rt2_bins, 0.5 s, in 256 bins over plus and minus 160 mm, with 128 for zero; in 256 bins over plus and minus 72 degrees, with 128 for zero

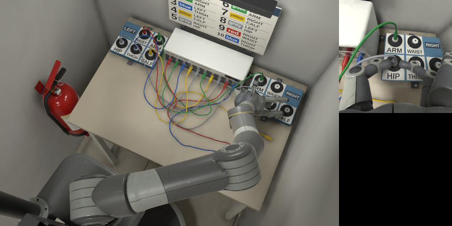R 754 -211 56, 71 3 -70, 10 -99 6, 16, tips 0 -21 158, 30 121 160, 0 18 160, -30 123 158. Base. Camera 61 -271 1470, 29 21 -93, 52 -85 -3

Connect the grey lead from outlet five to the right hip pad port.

0 135 127 129 121 128 128 245 128 133 128 128 129 127 128 124 128 128 128 128 128 128 128
